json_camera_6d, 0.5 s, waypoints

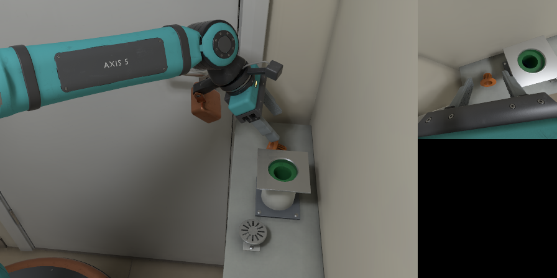R 134 -34 873, 60 59 54, -18 75 -63, 65. Camera 739, 0 -68 -74
{"arm": {"position": [0.134, -0.034, 0.873], "rotation": [0.781, -0.283, -0.556, -0.178, 0.753, -0.634], "gripper": 0.065}}

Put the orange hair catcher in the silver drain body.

{"arm": {"position": [0.116, -0.008, 0.918], "rotation": [0.673, -0.232, -0.703, -0.246, 0.825, -0.508], "gripper": 0.065}}
